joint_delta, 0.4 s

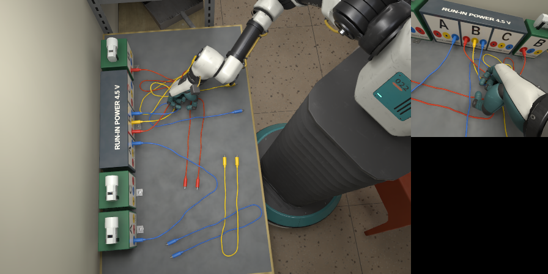R joints -30 48 110 21 -47 86, 340 -419 50, 18 40 -90, 64 -74 -21, 8, tips 17 30 106, 18 63 108, 7 43 74, -10 40 66, -22 39 59. Torso joints 418. Base. Camera 548 -57 1094, -18 -22 -96, -77 64 0

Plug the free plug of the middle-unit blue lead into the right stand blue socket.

R430573506596637348501t501500500i500500500m500500500r500500499l500500500 B500500500
